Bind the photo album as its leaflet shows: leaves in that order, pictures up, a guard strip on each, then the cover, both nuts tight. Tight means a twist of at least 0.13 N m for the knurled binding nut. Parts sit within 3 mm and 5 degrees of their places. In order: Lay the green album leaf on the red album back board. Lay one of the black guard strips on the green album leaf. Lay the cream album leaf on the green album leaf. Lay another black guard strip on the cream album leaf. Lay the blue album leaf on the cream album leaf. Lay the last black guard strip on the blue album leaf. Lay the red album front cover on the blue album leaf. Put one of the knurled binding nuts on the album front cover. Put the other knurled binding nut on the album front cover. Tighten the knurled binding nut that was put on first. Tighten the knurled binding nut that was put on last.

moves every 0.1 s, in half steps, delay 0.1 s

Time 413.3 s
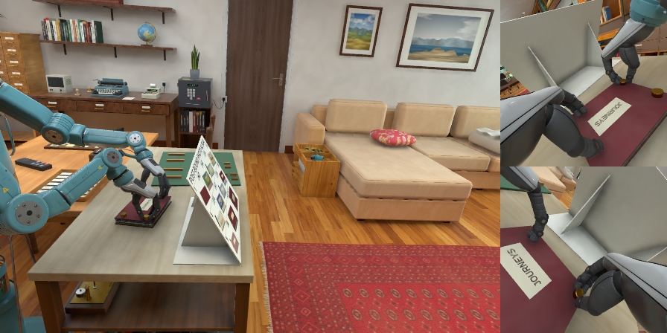C521 R422638483500600499600500505010t508531624i525554625m508558625e370602415 L416638521495594466405506531059t518490624i521417625m505415625e326584540

Rt500498499i499500499m501503500
R500502503t500498500i500501500m502503500
Rt502494500i500508500m501508500
Rt505490501i501515500m501514500
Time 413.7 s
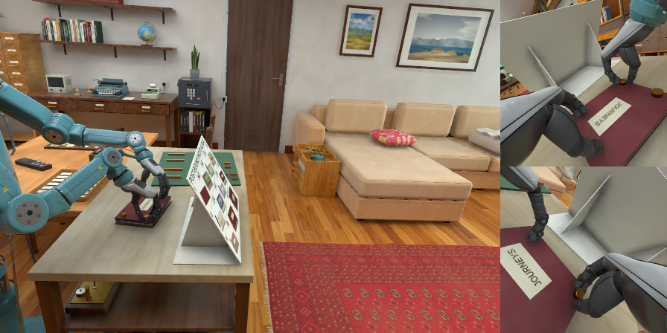C521 R422638484500600499600500505015t507529623i525556625m510561625e370602415 L416638521495594466405506531058t518489624i521417625m505415625e326584540

Rt506493501i499515501m498515500
Rt505498501i498509501m497511500
Rm497506500
Rt503501500m498498500
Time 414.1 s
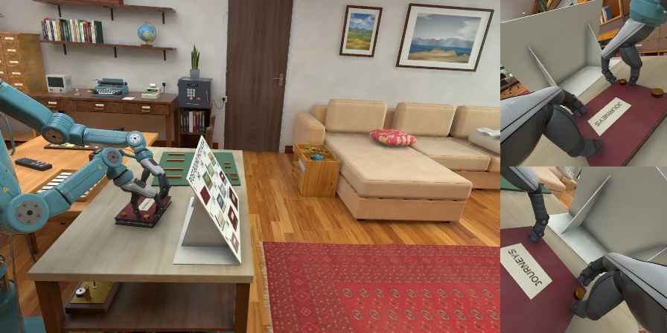C521 R422638484500600500600500505037t513521624i524571625m508576625e370602415 L416638521495594466405506531058t518489624i521417625m505415625e326584540

Rm499495500
Rt503501500
Rt501502500i500499500m500501500
Rt501506499i500497500m500501500
Rt501510498i500496499m500498499
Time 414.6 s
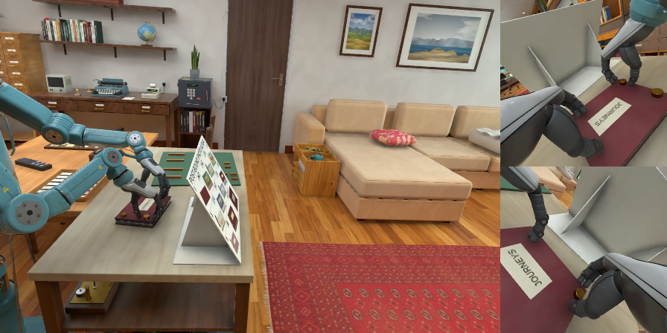C521 R422638484500600500600500505035t515522624i524571625m506573625e370602415 L416638521495594466405506531058t518489624i521417625m505415625e326584540

Rt500507498
R500500500t499495501i500502500m500498501
R501488501501496499500t499492501i500504501
R501480501501490499500t499493501m500500501
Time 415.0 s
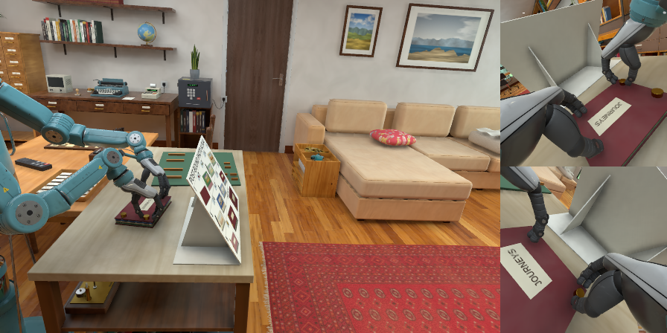C521 R422638484500600500600500505026t516529623i524568625m506571624e370602415 L416638521495594466405506531058t518489624i521417625m505415625e326584540

R501482501501482499500
R501488501500474497500t500499500
R500492500500468497500e519492464
R499494501500466497500
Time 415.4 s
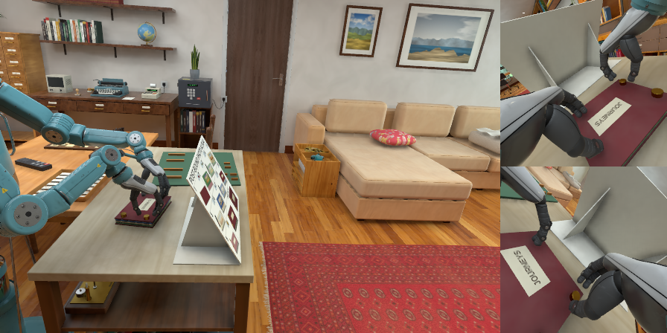C521 R422635484502600500598498518035t515522624i524572626m506571625e371601411 L416638521495594466405506531058t518489624i521417625m505415625e326584540

R501494501502466496500
R501494501503470497500
R500496500501478499500
R501498501500486500500
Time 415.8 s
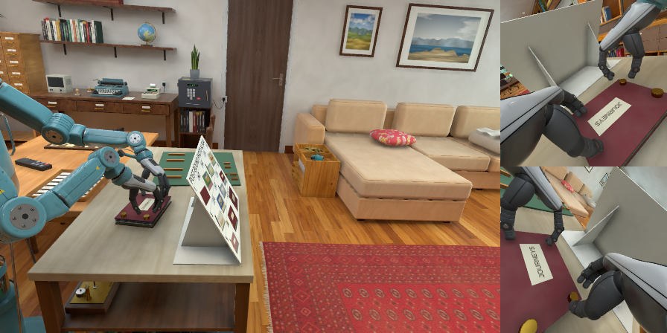C521 R422633484504600502591495542035t515522624i524572626m506571625e375599403 L416638521495594466405506531058t518489624i521417625m505415625e326584540

hold
hold
hold
Rt500498501i500503501m500501500
Rt500490502i500512502m500507501
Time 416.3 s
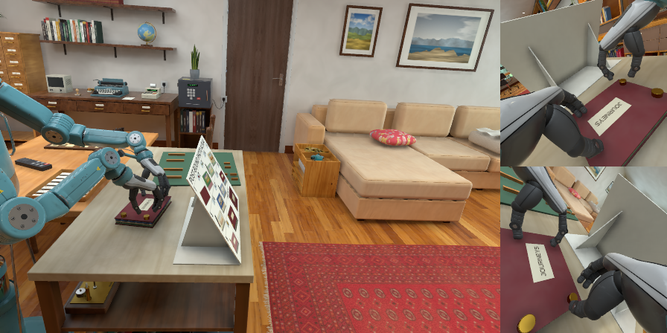C521 R422633484504600502589495546035t515522624i524572626m506572625e376599403 L416638521495594466405506531058t518489624i521417625m505415625e326584540

Rt500478502i499524501m499519502
Rt501472499i498525499m498527501
Rt501477496i498521496m498526498
Rt500487497
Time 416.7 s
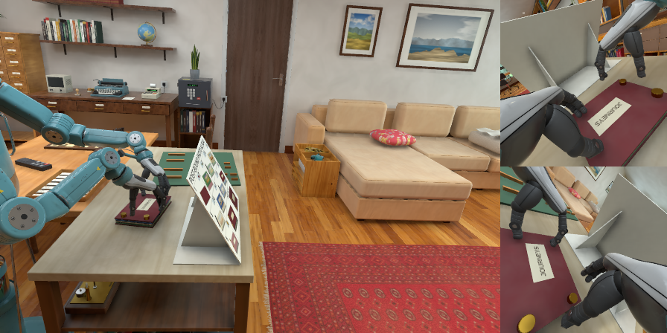C521 R422633484504600502589495546085t515497626i522598627m505595627e376599403 L416638521495594466405506531058t518489624i521417625m505415625e326584540

hold
hold
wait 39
Rt500510501i500497500m500493500
Rt500515501i500491500m500488500 L496516501
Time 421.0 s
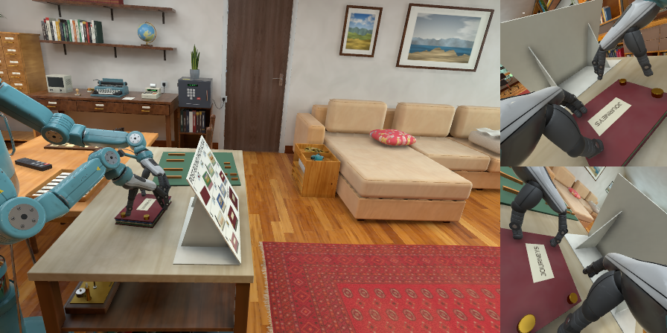C521 R422633484504600502589495546096t515488623i521602625m504606625e376599403 L416638521495594466405506531058t518489624i521417625m505415625e326584540

Rt500515501i500492500m500487501
Rt500512500i500494498m500487500
Rt500513500i500493499m500488500
R500502500t500513500i500490500m500488500
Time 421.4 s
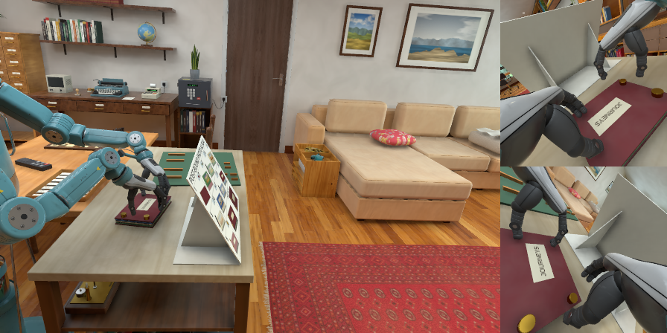C521 R422633484504600502589495546068t515507624i521591625m504589625e376599403 L416638521495594466405506531058t518489624i521417625m505415625e326584539

R500508500t500512500i500488500m500488500
R499516499t500510500i500488500m500488500
R497520500t500509500i500488500m500489500
R500520500t500502500i500493500m500495500
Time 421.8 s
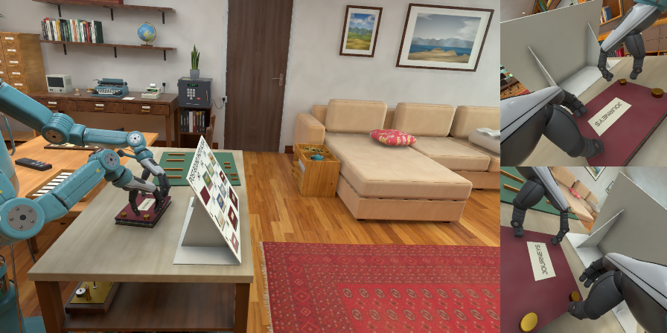C521 R421635484504600502589495546036t515522625i521574626m505572625e375599402 L416638521495594466405506531059t518490624i521417625m505416625e326584539

R501518501t500503500i500494500m500497500
R501516501t500503499i500497499
R500512500t501512497i500492498m500495499
Rt500502500i500498500m500499500
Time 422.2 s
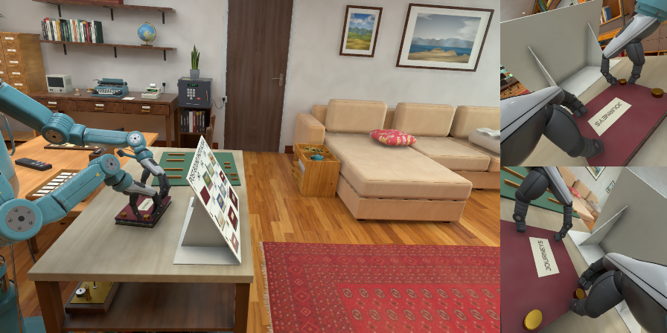C521 R421638484504600502589495546029t515525624i521568625m505569625e374600402 L416638521495594466405506531058t518489624i521417625m505416625e326584539

Rt501507498i500495499m500498499
Rt500495501i500503501m500502500
Rt500494502
Rt500493502
Rt500493502
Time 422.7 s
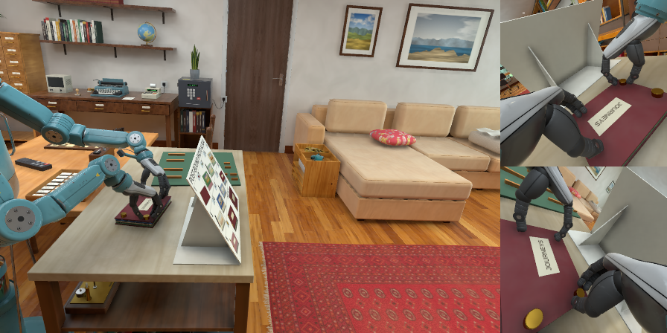C521 R421638484504600502589495546024t515529623i521567625m505568625e374600402 L416638521495594466405506531058t518489624i521417625m505416625e326584539

hold
Rt499493501
Rt499503500i500495500m500496500
R500506500t500505500
Ri500495500m500496500
Rt500505500i500495500m500496501
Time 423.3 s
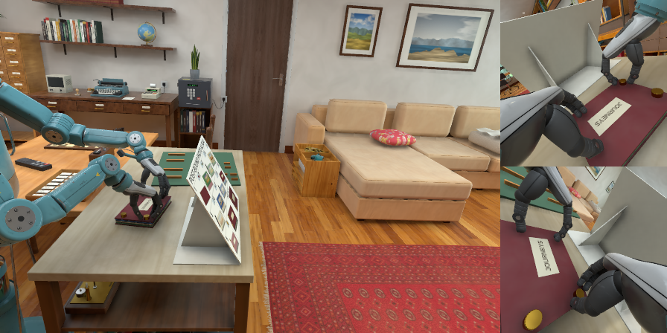C521 R421638484504600502589495546022t515528625i521565625m505566625e374600402 L416638521495594466405506531058t518489624i521417625m505415625e326584539

Rt500506500i500495500m500496501
Rt500507499i500495500m500495500
Rt500508499i500494500m500494500
Rt500504499i500499499m500499499
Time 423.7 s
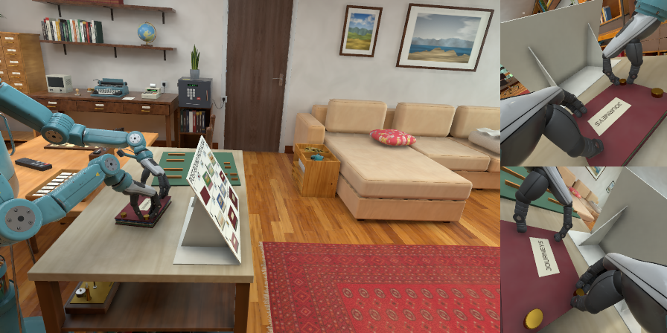C521 R421638484504600502589496546014t515531625i521559626m505561626e374600402 L416638521495594466405506531058t518489624i521417625m505415625e326584539

R503506500t501513496i499494497m500497498
Rt502522492i499488495m500494497
Rt503528488i499483493m500491496
Rt503527489
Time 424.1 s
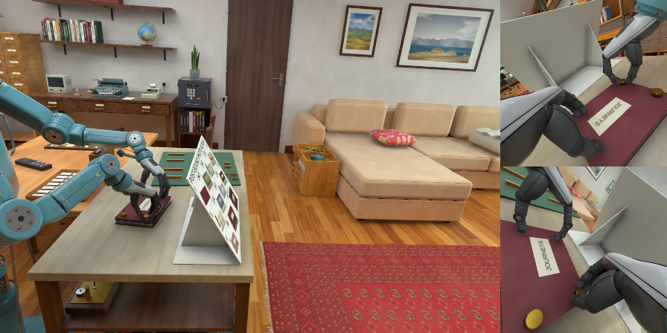C521 R421638484504600502589496546011t515533625i521558625m504560625e374600402 L416638521495594466405506531058t518489624i521417625m505415625e326584539

hold
Rt502525490i498486494
Rm501491496
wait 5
R506504497499508499500
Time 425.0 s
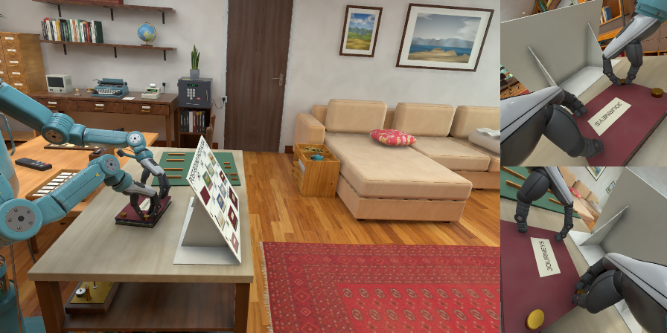C521 R421638484504600502589495546009t515534624i521556625m505560625e374600402 L416638521495594466405506531058t518489624i521417625m505415625e326584539

R504504496499520499500
R506504495500530500500
R506504492500536500500
R508504490499536499500i499487494m500489495
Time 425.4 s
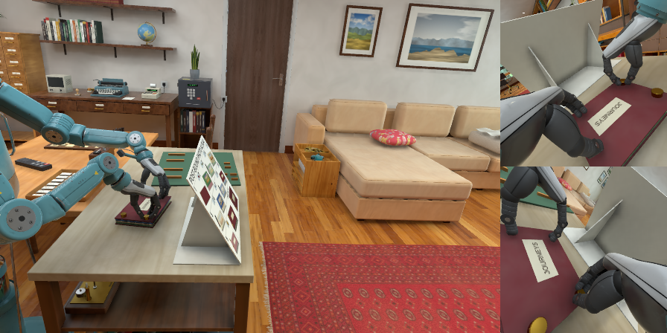C521 R421638484504600502595495530009t514534624i521555624m505561625e371602407 L416638521495594466405506531058t518489624i521417625m505415625e326584539

R506504489499536499500
R508504488497536500500
R506504486497538500500e497500527
R506504486497538500500i499490496e509494522
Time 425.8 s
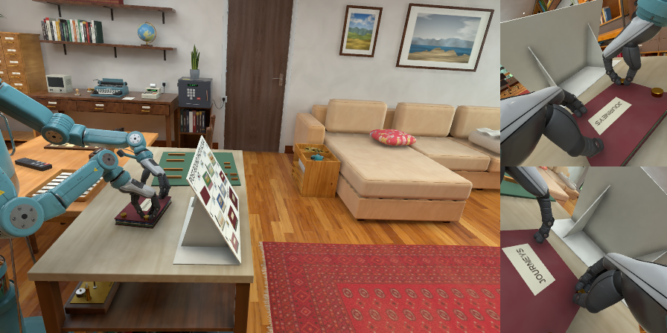C521 R421638484505600501600495505003t518539623i521551623m504561625e368603413 L416638521495594466405507531057t520488624i521417625m506415625e326584539

R505504487497536500500t498520492m501486494e510494523
R505502490497528500500t498519491i499491496m501491496e503496521
R503502492
Ri499490496m500491496
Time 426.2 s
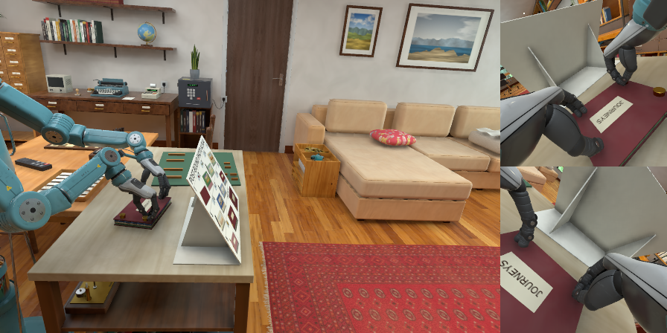C521 R422638483505600500599495488000t520541622i521551623m505559625e369602417 L416638521495594466405507531057t520488624i521417625m506415625e326584539

hold
R502502493500502500500t498518492m500492497
hold
Rt498519492m500492497
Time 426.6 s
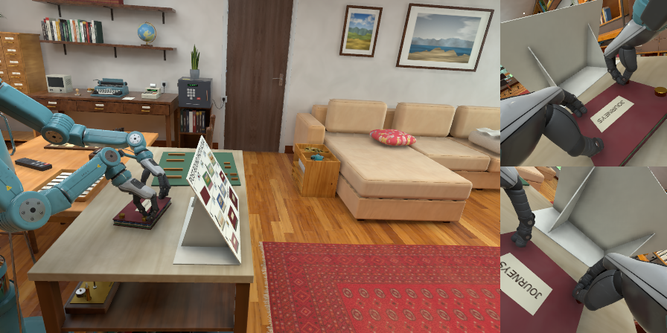C521 R422639483505600500599495487000t521542622i521551623m504558624e369602418 L416638521495594466405507531057t519488624i521417625m506415625e326584539

hold
R502494496t497511495i500496497m500497498
R501486499t495495500i500507500m500505500
R501480499497498500500t495484502i500515502m500510501
R500482497499492501500t495482503i500514502m500511502
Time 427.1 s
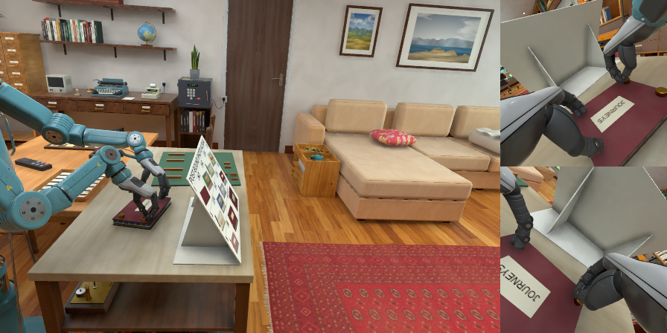C521 R422637483505600500599495487002t520541622i521556623m504559624e370602418 L416638521495594466405507531057t519488624i521417625m506415625e326584539

R500486497500482500500t495483502m500507501
R500492497500472500500t498494500
R499496499500466500500t500499500
R499496499500464500500
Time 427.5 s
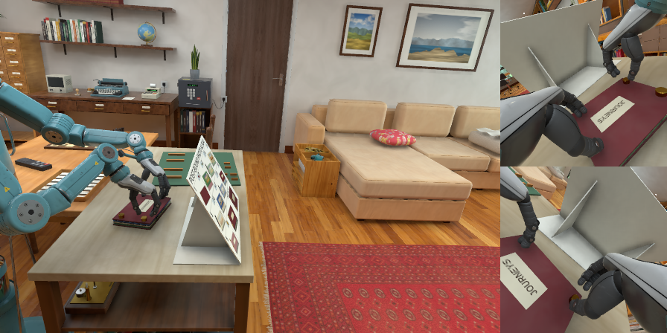C521 R421634482505600500600495505029t515524624i521568625m504568625e372601412 L416638521495594466405507531057t519488624i521417625m506415625e326584539

R500498497500464500500t500501500
R500498497500466500500t500501500
R500498497501468501500
R499498499501470501500e519486464
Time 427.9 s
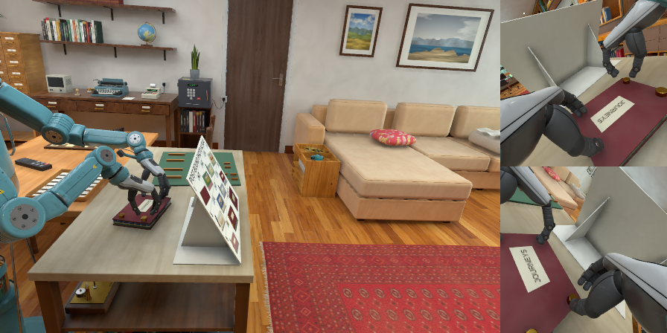C521 R421633481505600501595495530028t515525624i521568625m504568625e374600404 L416638521495594466405507531057t519488624i521417625m506415625e326584539

R500500500500476500500
R500500500500484500500
hold
hold
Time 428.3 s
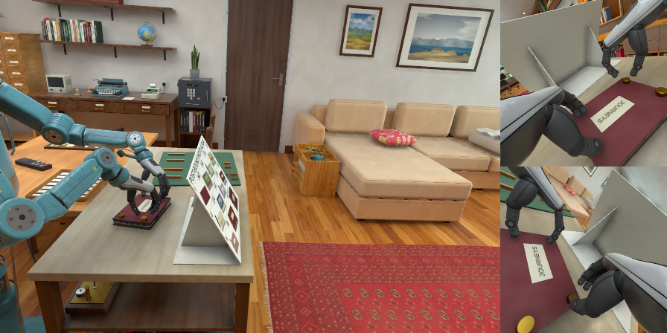C521 R421633481505600502591494542028t515525624i521568625m504568625e376598400 L416638521495594466405507531057t519488624i521417625m506415625e326584539

R503502500499498501500
hold
R501500501500500500500
hold
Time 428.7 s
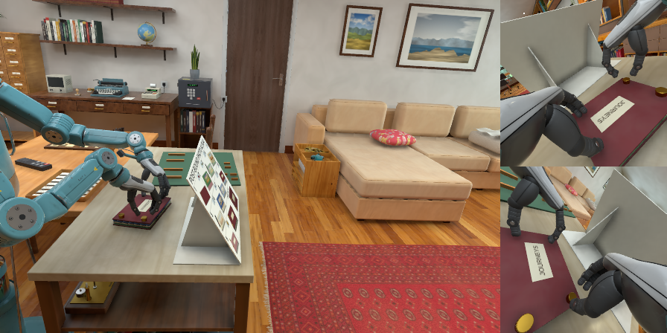C521 R421633481505600502590495543028t515525624i521568625m504568625e377598400 L416638521495594466405507531057t519488624i521417625m506415625e326584539

hold
hold
R499512501
R497524503
R499530501
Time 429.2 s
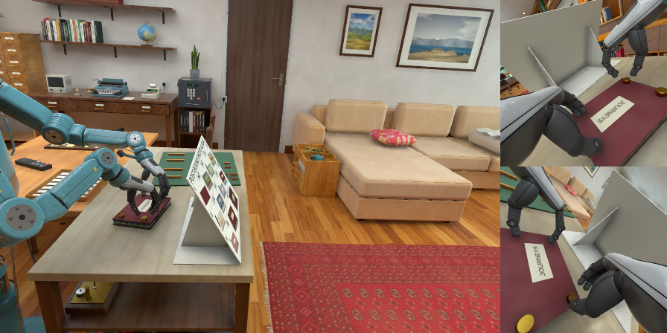C521 R421634481505600502591495542028t515525624i521568625m504568625e376598400 L416638521495594466405507531057t519488624i521417625m506415625e326584539

R500526500
R500516500
R501506501
hold
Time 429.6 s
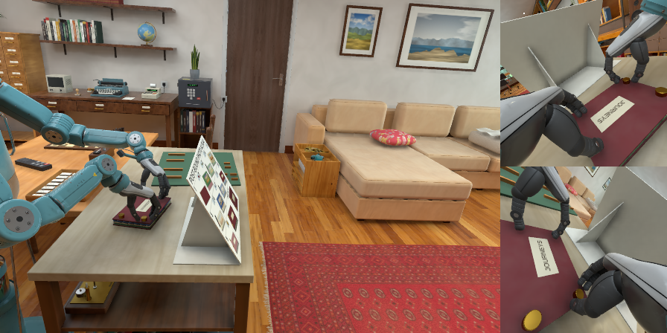C521 R420638481505600502590495542028t515525624i521568625m504568625e375599400 L416638521495594466405507531057t519488624i521417625m506415625e326584539

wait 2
Rt500505500i500496500m500495500
R500506500
Ri500495500m500495500
Rt501506500i500495500m500494500
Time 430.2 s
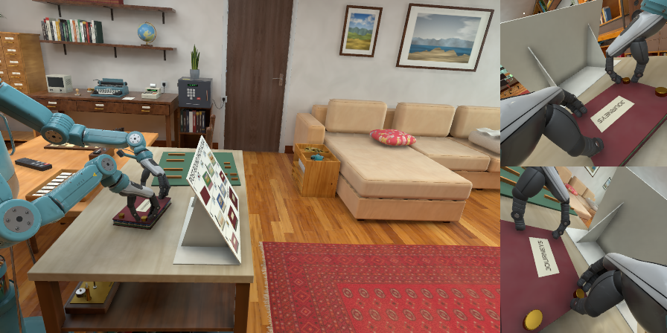C521 R420638481504600502590495542023t514527625i521565625m504564625e375599400 L416638521495594466405507531057t519488624i521417625m505415625e326584539

Rt501506500i500495500m500495500
Rt501506500i500495500m500494500
Rt501508499i500495500m500499499
Rt501508499i500495500m500500499
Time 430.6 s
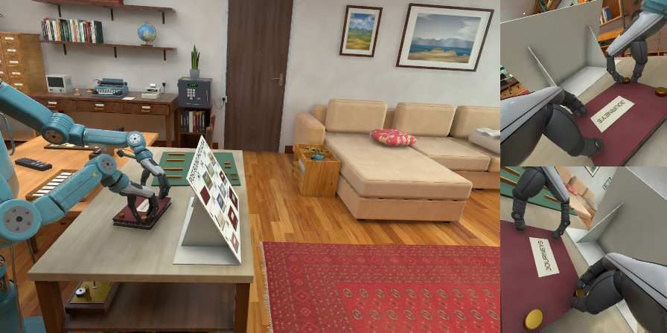C521 R420638481504600502590495542015t514530625i521559626m504559626e375599400 L416638521495594466405507531057t519488624i521417625m505415625e326584539

Rt501506499i500500499
R501506501500502500500t502515496i499492497m500493498
R503506500500514500500t503526490i499484493m501489496
R503506500500526500500t505535484i499478490m501486494
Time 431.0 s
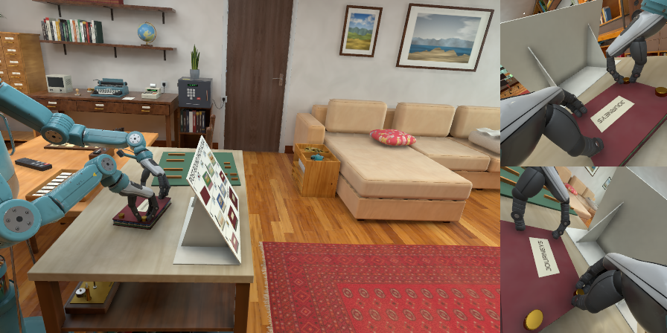C521 R420638481504600502591495541011t515532625i521558625m504559625e375599400 L416638521495594466405507531057t519488624i521417625m505415625e326584539

R503506500499534499500
R503506497499536499500t504533485
R505504493499536499500t501531486i502480491m501486493
R500502492499536501500t498521489m501491496
